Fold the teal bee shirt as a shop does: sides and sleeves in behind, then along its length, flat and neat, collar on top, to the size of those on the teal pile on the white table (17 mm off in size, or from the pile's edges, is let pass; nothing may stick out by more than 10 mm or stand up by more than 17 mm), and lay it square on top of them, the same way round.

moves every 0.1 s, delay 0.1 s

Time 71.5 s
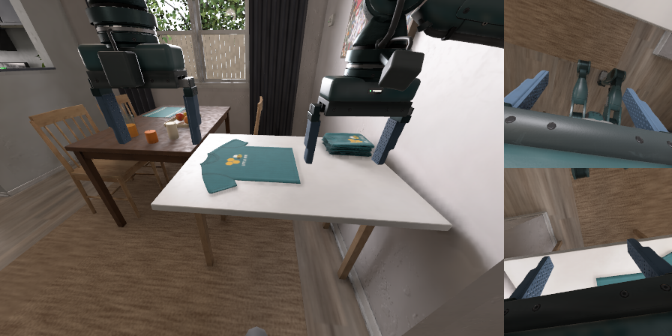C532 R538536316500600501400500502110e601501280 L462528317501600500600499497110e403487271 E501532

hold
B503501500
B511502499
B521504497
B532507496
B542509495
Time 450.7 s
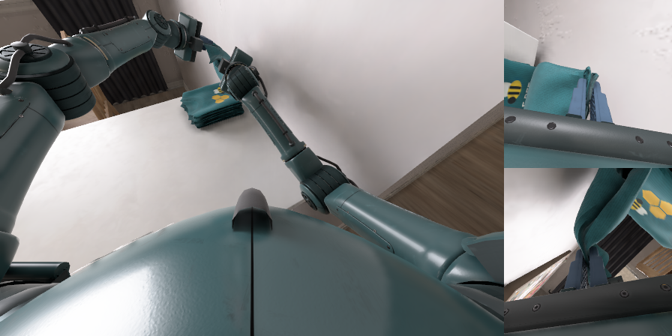C554 R480565401476521595451582470007e538583296 L461562430546541579540411523007e422534313 E500554

R487508493500498496500 L486509492
R487509493501498496500 L486509492500500499500
R488509493501498496500 L487509492
R489509493501498496500 L488510493501500498500
R490509494501498495500 L489511494
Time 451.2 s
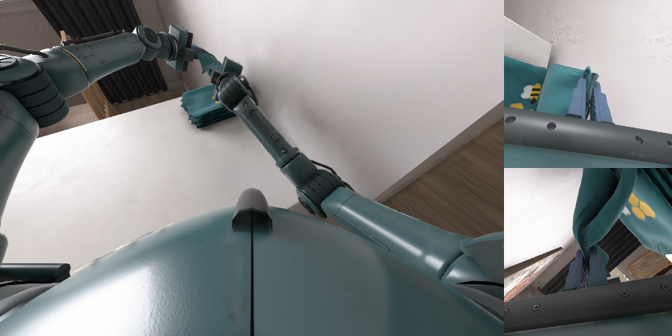C554 R474569398475521594458585469007e536584294 L455566426546540579539411523007e413536310 E500554

R490510494500498495500 L489512494501500498500
R490510494500498495500 L490510493502500498500
R490511494501499495500 L490511493502500498500
R490511494501499495500 L490512494501500498500
R491511494501498495500 L490512495501500498500
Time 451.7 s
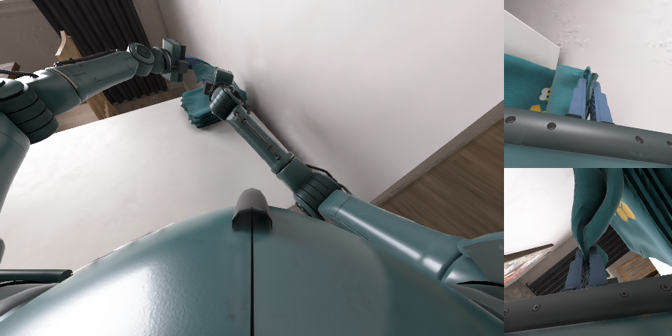C554 R468576394474523594468590469007e534585292 L448573422548536580535408520007e405543305 E500554

R491510495501498495500 L490511495501500498500
R492511495501498494500 L491512494501500497500
R491512495501498493500 L491513495502500497500
R492512496501499493500 L491513495502501498500
R492511496501499494500 L492513495501500498500
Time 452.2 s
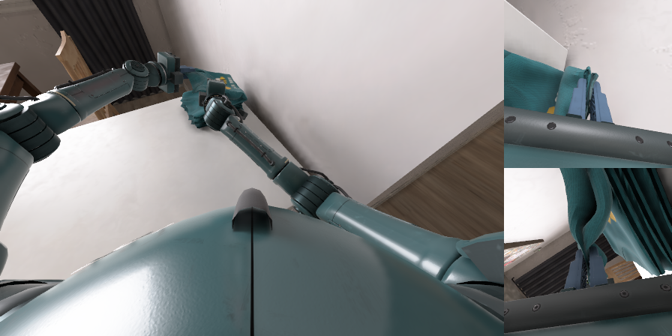C554 R463582392474524593480593470007e533586291 L443580419550532581531407517007e401551302 E500554

R494511496500498494500 L493512496501500498500
R496508497500498495500 L495509497501500498500
R497506498500499497500 L497506498
hold
hold
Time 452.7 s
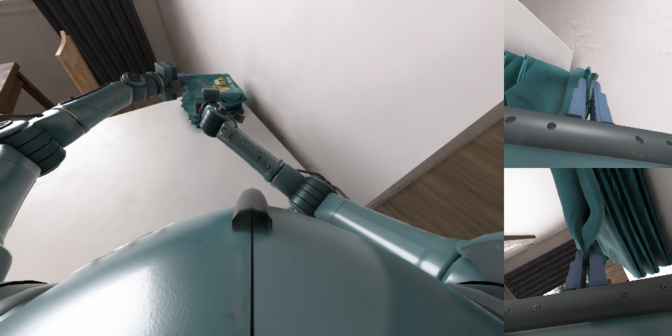C554 R461586390473525593487595470007e532586291 L441584418550529581528406517007e400556300 E500554

L500501500
hold
hold
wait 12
R499501499 L499500499
R498501499 L498500499
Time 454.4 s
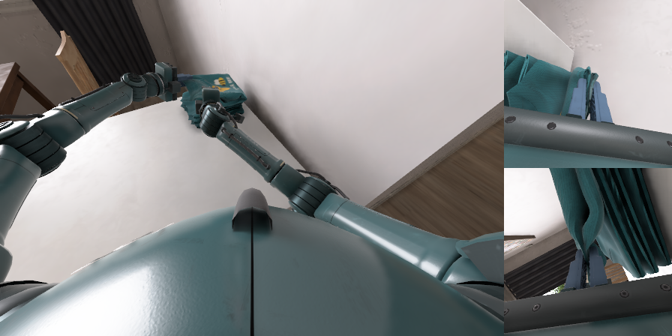C554 R461586390473525593487595470007e532586291 L441585418550529581529406517007e400556300 E500554

R497501498 L497501499
R496501498499500501500e502498503 L496502499e500506497
R495501497498499502500e503497505 L494502498
R496501498e503497504 L494502498
R496501497499499502500e500499501 L494502498
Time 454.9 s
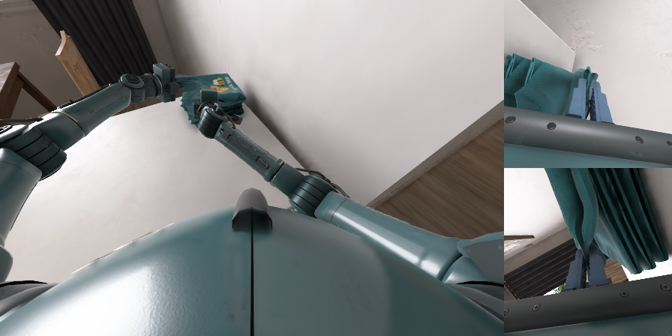C554 R459586389472526592486594469007e532585292 L438585417550530581528406517007e399558299 E500554

R495502497e498499500 L494502498500500501500
R495502497498500501500 L494501498
R496501497498500501500 L495501498
R497501498499499501500 L497501498
R497501499 L498501499
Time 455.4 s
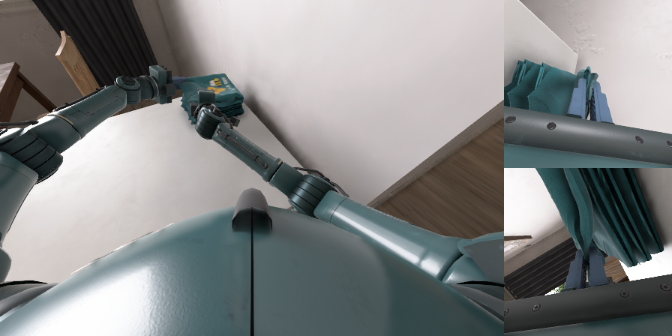C554 R457587388471528591483593466007e532585292 L435587416550530581529406517007e398558297 E500554

R499501499500500501500
hold
R500500500
hold
hold
hold
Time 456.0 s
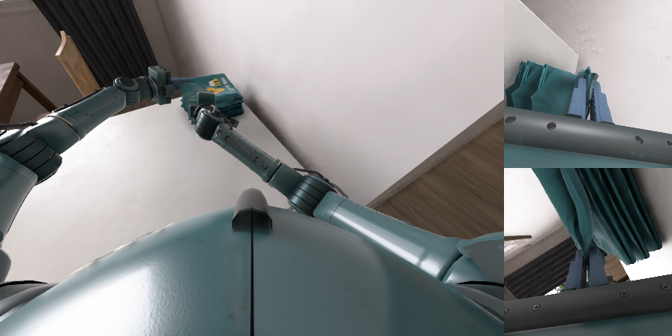C554 R456587387470528591482593466007e531585292 L435587416550530581529406517007e398558297 E500554

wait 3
R500501500500500499500 L500501500
R500502500500500498500 L500502500
R500504500501500497500 L500505500501500499500
R501506500502500496500 L500506500501500498500
R501507500502500495500 L500507500501500497500
R501507500502500495500 L500506500501500498500
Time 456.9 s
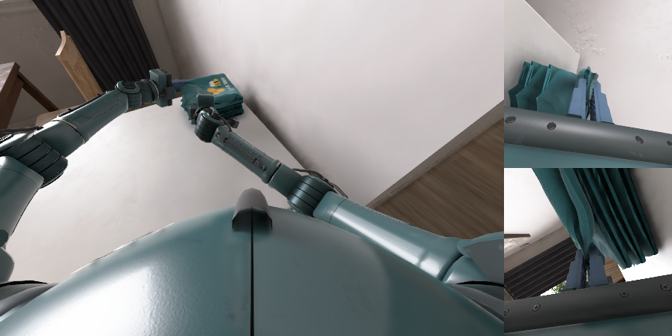C554 R456590387472527592488594469007e531585291 L435589416551528582527405516007e399562297 E500554

R500506500502499495500 L501507500501500498500
R500506500501499496500 L501506501501500498500
R501504501501500497500 L500505501501500498500
R501503501501500498500 L500503500501500499500
R500502500
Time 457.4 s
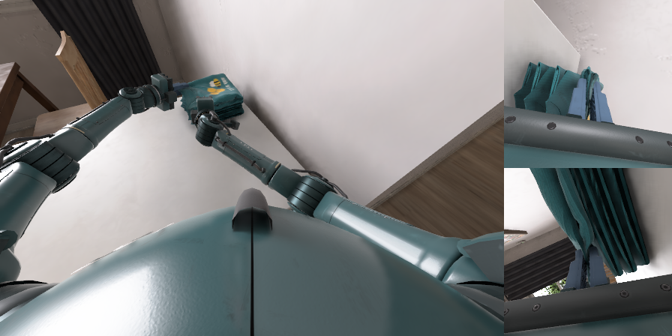C554 R456592388473527593494596471007e531585291 L435592416552525582524404514007e401565297 E500554

hold
hold
hold
R500498501500500500508
R500495502500500500524
R500493502
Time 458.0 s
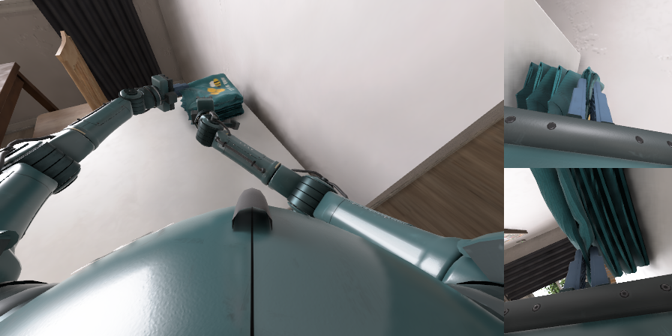C554 R457591388473526593495596471018e531585292 L435592416552525582524404514007e401565297 E500554

R501495499500500500515
R502497494
R503499489
R504498486
R505498485
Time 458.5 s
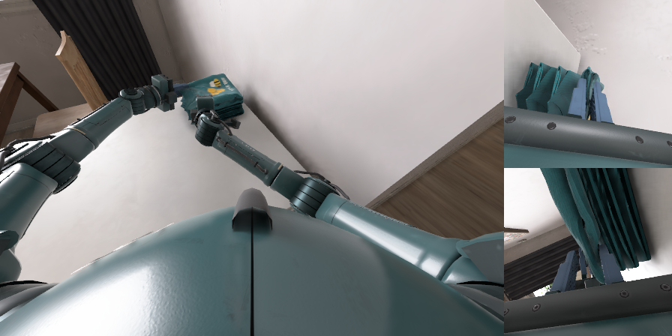C554 R458590385473526593495596471033e533586291 L435592416552525582524404514007e401565297 E500554

R504498485
R504497487500500500503
R503496489
R503496490
R502497492
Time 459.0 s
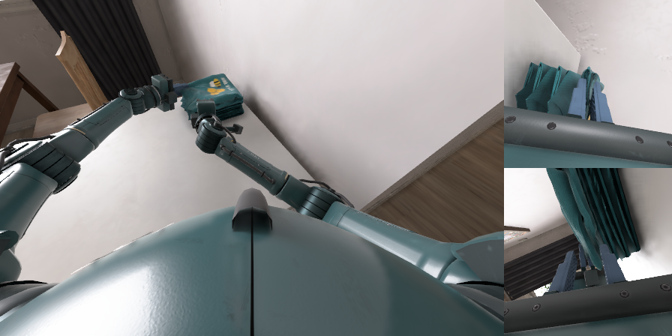C554 R460588377473526593495596471036e537591288 L435592416552525582524404514007e401565297 E500554

R501498495
hold
hold
R500499500
hold
L500500500500500500514
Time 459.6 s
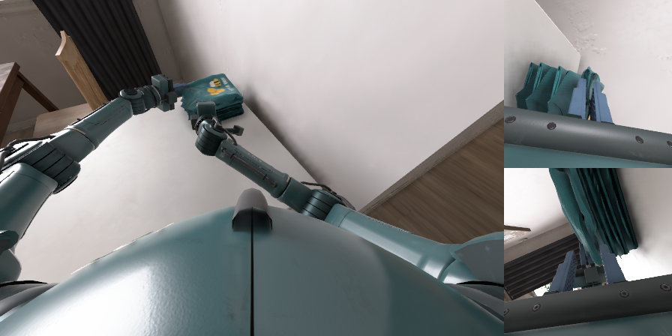C554 R460587376473526593495596471036e538592287 L435592416552525582524404514007e401565297 E500554

L501498501
L502495501500500500521
L501495500
L499497497500500500507
L495497491
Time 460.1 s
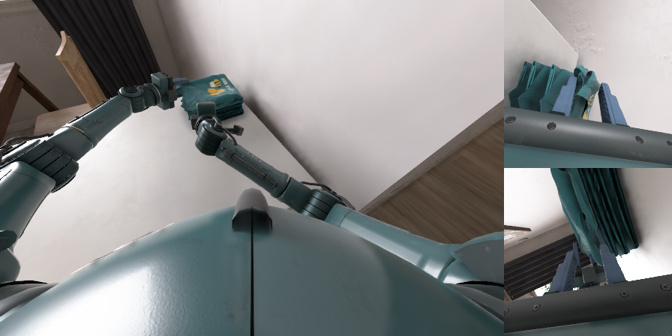C554 R460587376473526593495596471036e537592287 L436590416552525582524404514036e400564297 E500554

L492498486500500500503
L491498484
L490498484
L490498485
L491498486500500500503
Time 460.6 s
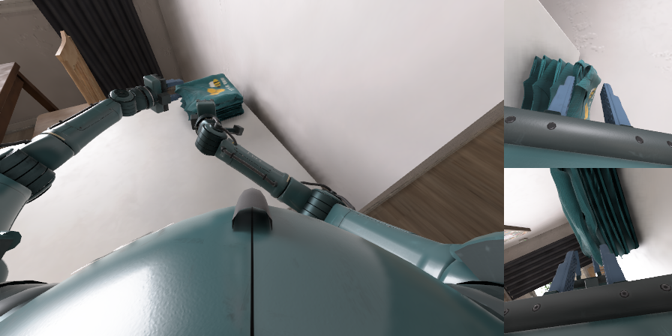C554 R460587376473526593495596471036e538592287 L431589408551525582524404514039e391564289 E500554

L492497487
L493498487
L493498488
L493498489
L495499491
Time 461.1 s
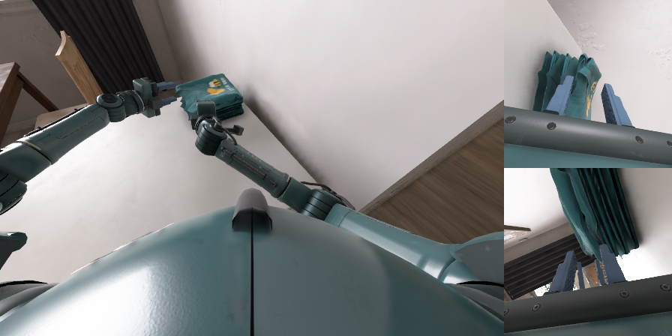C554 R460587376473526593495596471036e538592287 L427588401551525582524404514042e384562282 E500554

L497500494
hold
L499499499
L500500500
L500500500
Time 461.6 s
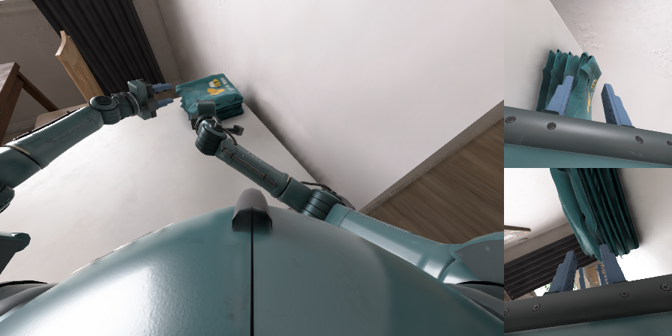C554 R460587376473526593495596471036e537592287 L425588399551525582524404514042e383562281 E500554

hold
R500495500e501494501 L500495500e501497500
R500487500e501486501 L500486500e501489500
R500479500e500480501 L501479500e500481500
R500477500e499479501 L501478500e500478500
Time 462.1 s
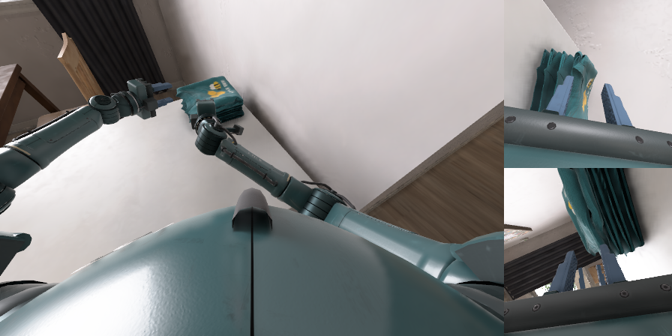C554 R460587376473526593495596471036e538592287 L425587399551525582524404514042e383563281 E500554

R500478500e500479500 L500479500e500479500
R500484500e500481499 L499483500e501482500
R500492500e500489499 L500491500e501490500
R500499500 Le501498500
hold
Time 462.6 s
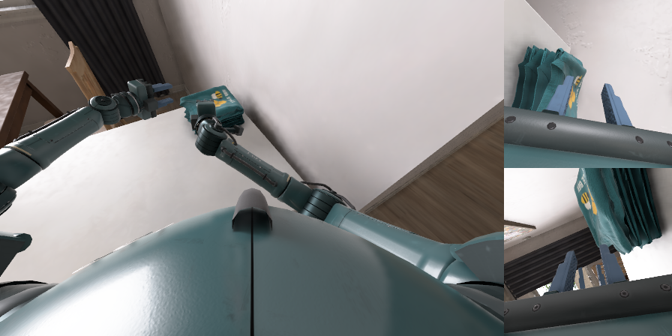C554 R460587376473526593495596471036e538592287 L426588399551525582524404514042e384563281 E500554

hold
hold
B500500502
B501502512
B502505528
B504507544
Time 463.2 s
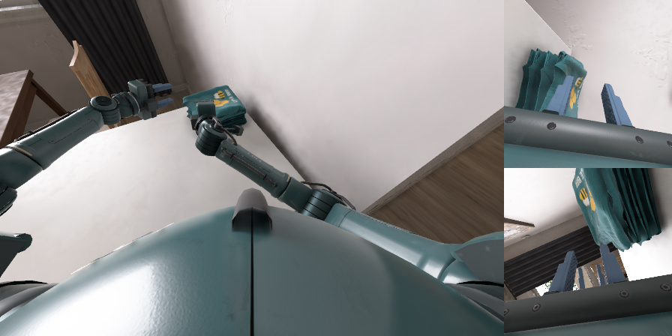C554 R460587376473526593495596471036e538592287 L425588399551525582524404514042e384563282 E500554

B505509556
B505510564
B505511568
B505510567
B505509561
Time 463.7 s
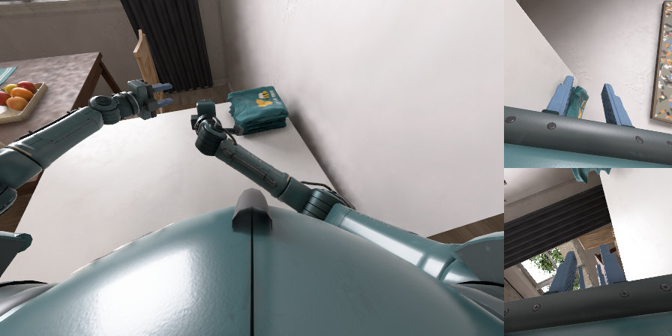C554 R460587376473526593495596471036e538592287 L425588399551525582524404514042e384563281 E500554

L501500500 B504508552
B503506540
B502504523
B501501509
R501500500
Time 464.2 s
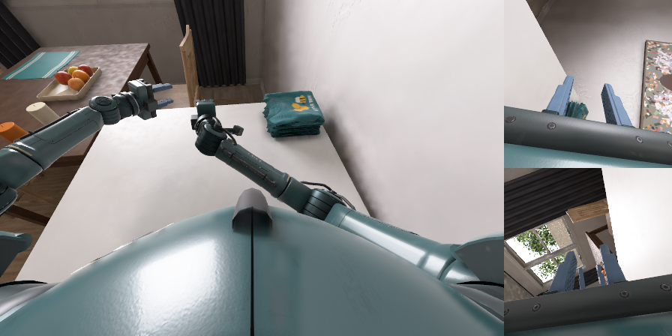C554 R460587376473526593495596471036e538592287 L425588399551525582524404514042e384563281 E500554

hold
hold
hold
R505500499499502502500 L500500500
R511500498498504504500
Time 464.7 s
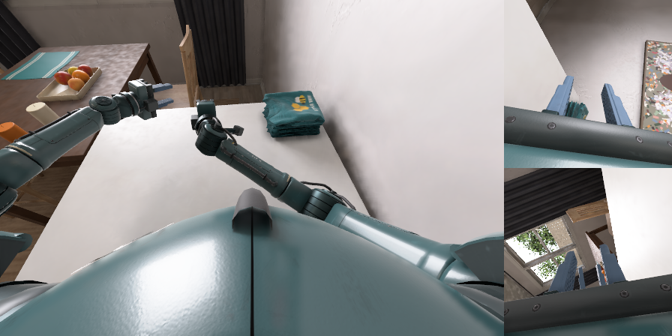C554 R461587376474526593493595471036e538592287 L426588399551525582524404514042e384563281 E500554

R517500497496506507500
R521500496495508509500
R525500496494510510500
R528500497493511511500
R528500498493511512500
